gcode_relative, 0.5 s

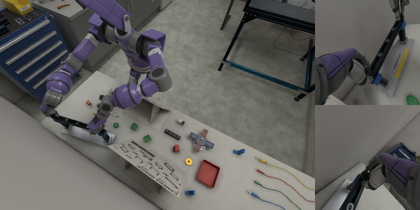R 656 -149 209, 0 0 -100, 32 -95 0, 25, tips 16 26 124, 24 67 126, 6 65 124, -10 43 56. L 587 153 208, 0 0 -100, -93 36 0, 25, tips 15 -27 124, 24 -66 125, 6 -67 125, -10 -43 56. Base. Camera 725 619 1063, -45 -25 -85, -50 87 1

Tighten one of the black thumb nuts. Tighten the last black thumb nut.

T1 G91 G1 X-0.8 Y-0.4 Z-0.5 A0.0 B0.1 C48.3 S38.3
T1 M100 (thumb) 0.0 -9.2 -0.6
T1 M100 (index) 0.1 10.0 -0.6
T1 M100 (middle) -0.1 9.3 0.4
T1 M100 (ring) 0.0 0.0 2.9
T2 G91 G1 X0.5 Y-0.6 Z0.5 A-0.1 B0.4 C48.5 S37.5
T2 M100 (thumb) -0.2 8.3 0.5
T2 M100 (index) -0.2 -7.8 0.2
T2 M100 (middle) 0.1 -8.3 0.5
T2 M100 (ring) 0.0 0.3 2.6
